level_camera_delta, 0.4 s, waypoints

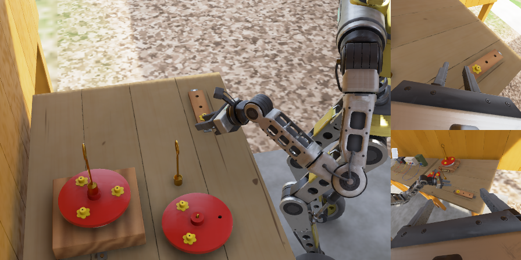R 211 666 1350, -60 47 -65, -72 4 69, 110. L 28 945 1026, -67 62 41, 52 1 85, 34. Base. Camera 1022, 0 69 72, 100 0 0

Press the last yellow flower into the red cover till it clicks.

L515504580500525499500 B500500500
